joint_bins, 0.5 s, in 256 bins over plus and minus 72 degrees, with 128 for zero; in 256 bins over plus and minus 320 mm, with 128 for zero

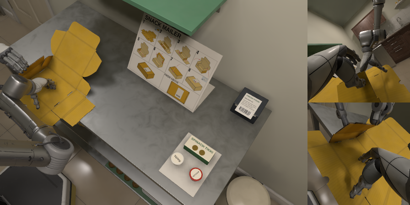R joints 33 30 -77 115 10 -75 68, 460 5 875, -10 0 -99, 91 40 -9, 104, tips 9 -10 133, 25 111 135, 7 113 135, -11 113 131. L joints 49 66 -98 114 34 29 15, 463 101 992, 8 -68 -73, -9 73 -68, 63, tips 12 -12 134, 25 -91 135, 6 -91 135, -11 -91 131. Torso joints 871. Base. Camera 278 -821 1872, 41 33 -85, 62 -78 0

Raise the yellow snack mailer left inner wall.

128 128 128 128 128 128 128 255 128 128 128 128 128 128 128 128 128 128 128 128 128 128 128 127 128 129 128 154 128 129 128 128 128 128 128 128 128 128 128 128 128 128 128 128
